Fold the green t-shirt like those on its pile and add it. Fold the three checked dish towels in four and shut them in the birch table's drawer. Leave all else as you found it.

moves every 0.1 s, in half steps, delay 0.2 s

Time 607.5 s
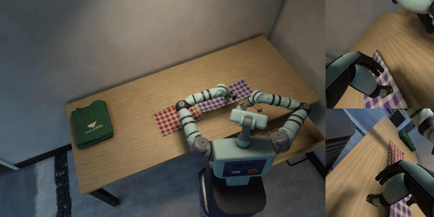C559 R607874448498600500401498486035t513516604i518563605m503563605e699841432 L598874478501600501409502459033t513484605i518438605m503438605e508835443

hold
hold
R489498531500496500500t500497500i500503500m500503500 L490498530t500503500i500496500m500496500
R478500568500492500500t500493500i500507500m500507500 L482500567t500507500i500492500m500493500
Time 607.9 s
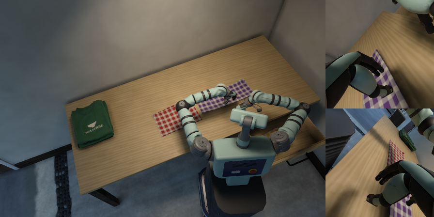C559 R607875448498600500401498486035t513516604i518563605m503563605e699841432 L598875478502600501409502459033t513484605i518438605m503438605e508835443

R474502578500490500500t500494500i500506500 L478504579i500493500
R475504574501488499500 L479504572
R478504565503488500500 L482502564
R481504557503490500500 L483504557503498500500
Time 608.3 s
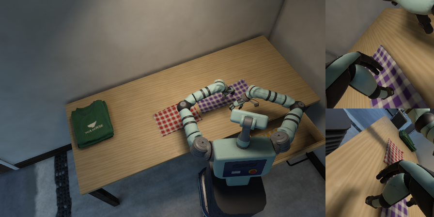C559 R603876462498600499402498480046t513510604i518569605m503569605e689843439 L595876492502600500409501459046t513490605i518431605m503431605e512838444

R483506554503490500500 L486506551
R486508551501490499500 L486508545
R488510544501492499500 L488510541
R489514540 L489514537
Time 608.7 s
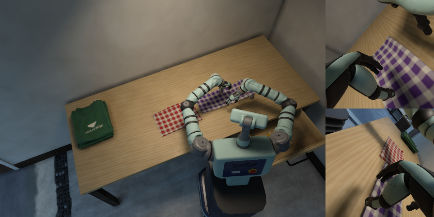C559 R599878475498600499404498471047t513509604i518569605m503570605e679845444 L591878505502600501409502459047t513491605i518430605m503431605e518840445

R490520535501498501500 L490518533
R492524531501496501500 L492522528500502500500
R495528528 L493528521
R496528521501498499500 L494528517
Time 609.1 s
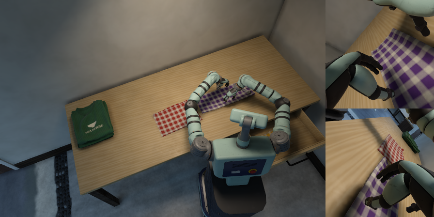C559 R597882484498600499405498468048t513509604i518569605m503570605e671847447 L589882514502600500409502459048t513491605i518430605m503431605e526842446

R497516511 L494516509
hold
hold
hold
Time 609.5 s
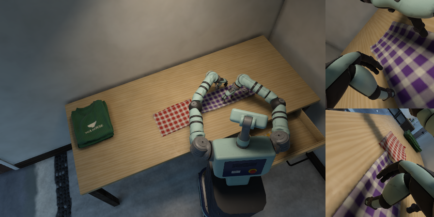C559 R596887489499600499406498466048t513509604i518569605m503570605e668849447 L588887518502600500409502460048t513491605i518430605m503431605e530844446

hold
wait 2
L500496494
hold
hold
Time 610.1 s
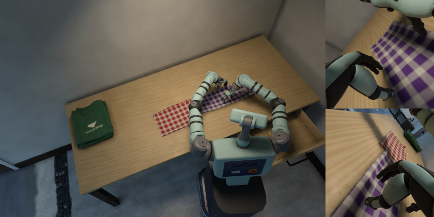C559 R596887489499600499406499466048t513509604i518569605m503570605e668849447 L588887517502600500409502459048t513491605i518430605m503431605e530844446

hold
R497510494 L499510493
R496524493 L499524490
R496528493 L499526490
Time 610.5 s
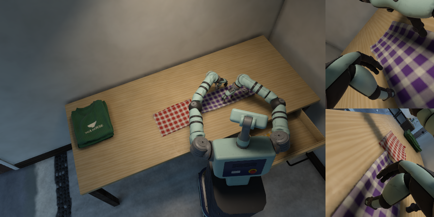C559 R596888489499600499406499466048t513509604i518569605m503570605e668850447 L588888517502600500409502459048t513491605i518430605m503431605e529844446

R496522493 L497522492
R499518493 L497518492
R500516497 L499514493
R500512497 L499512496
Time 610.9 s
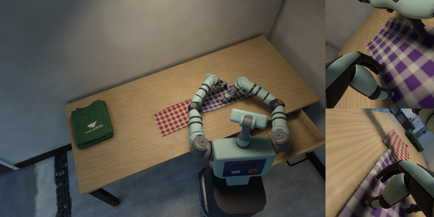C559 R595894488499600499406499466048t513509604i518569605m503570605e668853447 L588894516502600500409502459048t513491605i518430605m503431605e528848445

R500510497 L500510497
R499508499 L500508497
R499504499 L499504496
R500502497 Lm500499500
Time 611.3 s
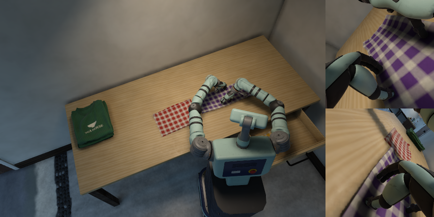C559 R595897488499600499406499466048t513509604i518569605m503570605e667855446 L588897516502600500409502459048t513491605i518430605m503431605e530849445

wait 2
Rt500504500i500497500m500497500 Lt501497500i500503500m500502500
Rt500506500i500495500m500495500 Lt500495500i500505500m500505500
Ri500495500 Li500505500
Rt500506500i500495500m500495500 Li500505500m500505500
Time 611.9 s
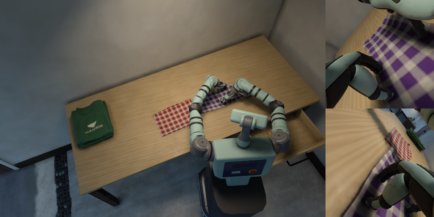C559 R595897487499600499406499466046t513509604i518568605m503568605e667855446 L588897516501600500409501459047t512491604i518432605m503431605e530849445

Ri500495500m500495500 Lt501495500i500505500m500505500
Ri500495500
Rt500505500i500495500m500495500 Lt501500500i500505500m500504500
Ri500495500m500495500 Li500504500m500504500
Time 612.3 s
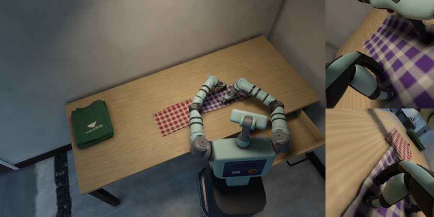C559 R595897487499600500406499466037t512513604i518562605m503562605e667855446 L588897516501600500409501459039t512489604i518438605m503437605e530849445

Rt500505500i500494500 Li500504500m500504500
Rt500505500i500494500m500495500 Li500505500m500504500
Rt500505500i500494500m500495500 Lm500504500
Rt500505500i500494500m500495500 Li500505500m500504500
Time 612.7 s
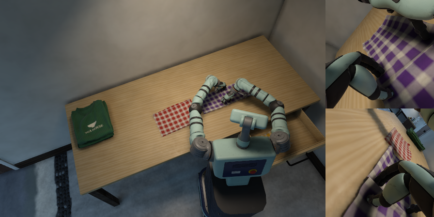C559 R595897488499600499406499466029t512515604i518557606m503557605e667855446 L588897516501600500409501460035t512490604i518442605m503442605e530849445

Rt500505500i500494500m500495500 Li500505500m500504500
Rt500506500i500493500m500495500 Li500505500m500504500
Rt501506500i500493499m500495500 Li500506500m500504500
Rt501506500i500493499m500495500 Li500506499m500504500
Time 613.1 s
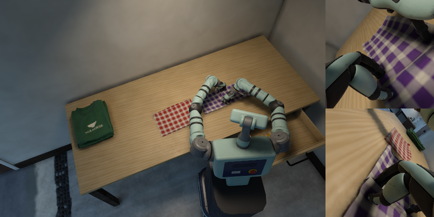C559 R595897488499600499406499466019t512519605i518550606m503552605e667855446 L588897516502600500409502460031t512490604i518447606m503447605e530849445

Rt500507500i500493499m500495500 Li500506499m500504500
Rt500507500m500495500 Li500506499m500504500
Rt500508499i500495498m500494499 Li500505500m500504500
Rt501504499m500494499 Li500504500m500504500
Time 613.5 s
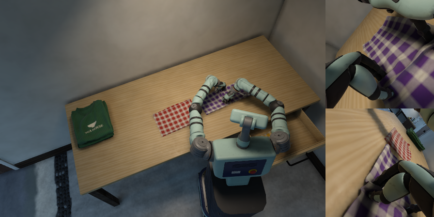C559 R595897488499600500406499466009t512523605i518543606m503547606e667855446 L588897516502600500409502459025t513490604i518453605m503452605e530849445

Ri500497499m500494499 Li500505499m500504500
Rt501509498i499499500m500498499 Li500505499m500504500
Rt502521494i498492497m501495497 Li500504499m500504500
R501504499t504531487i498485492m501491495 Li500503499m500504500
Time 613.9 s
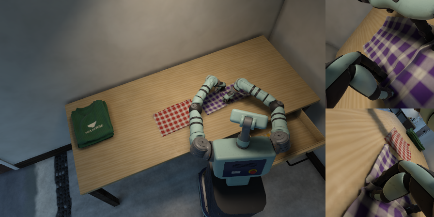C559 R595897488499600500406499466004t512525605i518540605m503542606e667855446 L588897516502600500409502459020t513490604i518458605m503456605e530849445

Rt504533484i498481489m501489494 Lt500494500i499500500m500501500
Lt501482498i499505498m500502498
Lt502471493i498513494m501506496
Lt502466489i498518490m501509495
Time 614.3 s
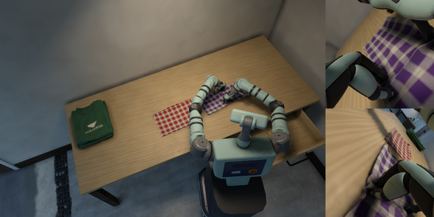C559 R595897488499600500406499466000t512529605i517540605m504542605e667855446 L588897516501600500409502459016t513488604i518460605m503460605e530849445

Li497517490m501509496
Lt502473490i497517490m501509497
Lt502473489i497518489m501509496
Lt502470488
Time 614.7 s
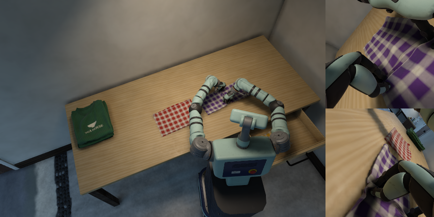C559 R595897488499600500406499466000t513529604i518541605m505542605e667855446 L588897516502600500409502459001t514477603i517463604m504463603e530849445

hold
hold
Lt502469487m501508495
hold
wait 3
